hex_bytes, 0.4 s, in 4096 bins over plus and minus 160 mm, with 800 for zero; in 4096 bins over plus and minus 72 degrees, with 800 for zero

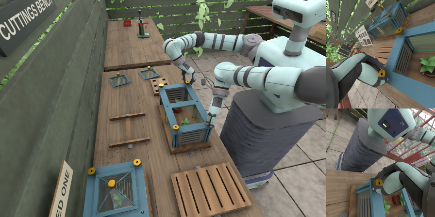R 131 524 761, 0 100 0, 88 0 -48, 17, tips 12 24 104, 20 52 106, 5 55 105. L 194 523 466, 1 100 0, 33 0 95, 17, tips 13 -26 104, 20 -54 105, 5 -57 105. Base. Camera 690, -1 69 72, 100 1 0

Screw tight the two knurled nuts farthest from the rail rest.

8047FE8018057FFD7DF8F8008008008008008008008008007F47FA807800802D76F7C800800800800800800800800800800800800
